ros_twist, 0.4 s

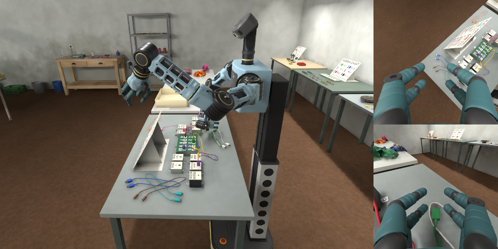R 175 -506 72, -52 -78 -34, -83 56 0, 31, tips 19 -24 131, 19 23 131, -19 24 131, -19 -24 131. L 575 361 593, 39 -40 -83, -71 -70 0, 40, tips 19 28 131, 19 -28 131, -19 -28 131, -19 28 131. Base. Camera 315 1235 888, 5 -90 -43, -100 -5 -2

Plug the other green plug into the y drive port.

right_twist: {linear: {x: 0.005, y: 0.002, z: -0.102}, angular: {x: 0.01, y: -0.02, z: 0.02}}
right_gripper: {position: 0.031}
right_thumb: {thumb_x: 0.000, thumb_y: 0.000, thumb_z: 0.000}
right_index: {index_x: 0.000, index_y: 0.000, index_z: 0.000}
right_middle: {middle_x: 0.000, middle_y: 0.000, middle_z: 0.000}
right_ring: {ring_x: 0.000, ring_y: 0.000, ring_z: 0.000}
left_twist: {linear: {x: 0.000, y: 0.000, z: 0.000}, angular: {x: 0.00, y: 0.00, z: 0.00}}
left_gripper: {position: 0.040}
left_thumb: {thumb_x: 0.000, thumb_y: 0.000, thumb_z: 0.000}
left_index: {index_x: 0.000, index_y: 0.000, index_z: 0.000}
left_middle: {middle_x: 0.000, middle_y: 0.000, middle_z: 0.000}
left_ring: {ring_x: 0.000, ring_y: 0.000, ring_z: 0.000}
cmd_vel: {linear: {x: 0.000, y: 0.000}, angular: {z: 0.000}}
